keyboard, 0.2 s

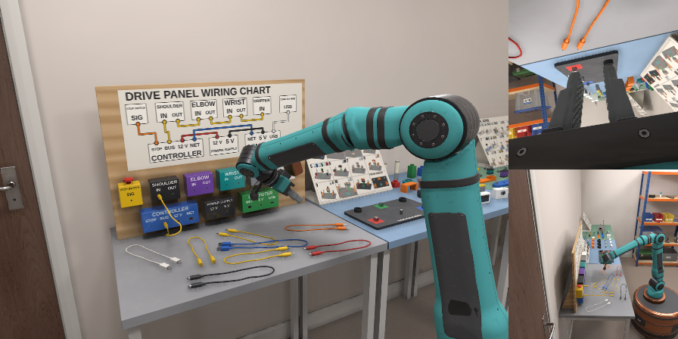R 130 386 1118, 66 67 33, -44 -1 90, 22. Camera 517, -1 24 97, 100 4 0

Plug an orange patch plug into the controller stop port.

> d45 f11 w4 e9
